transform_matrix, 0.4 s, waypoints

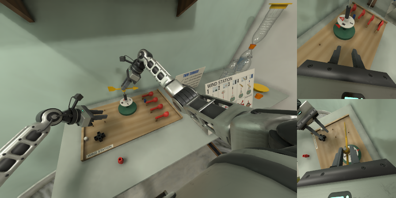R 606 -110 203, 15 63 -77, 97 -23 -1, 21. L 524 42 121, 29 -71 -64, -93 -38 0, 35. Base. Head -26 43. Camera 115 -36 547, 66 -32 -68, -43 -90 0
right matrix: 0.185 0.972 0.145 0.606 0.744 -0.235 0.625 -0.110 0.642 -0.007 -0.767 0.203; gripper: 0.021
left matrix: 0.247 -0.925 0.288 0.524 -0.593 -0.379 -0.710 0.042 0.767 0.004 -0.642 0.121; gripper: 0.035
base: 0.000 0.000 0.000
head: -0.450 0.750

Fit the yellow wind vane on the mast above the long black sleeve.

right matrix: 0.113 0.990 0.086 0.607 0.757 -0.142 0.638 -0.110 0.643 -0.007 -0.766 0.171; gripper: 0.000
left matrix: 0.247 -0.925 0.288 0.524 -0.593 -0.379 -0.711 0.042 0.767 0.004 -0.642 0.121
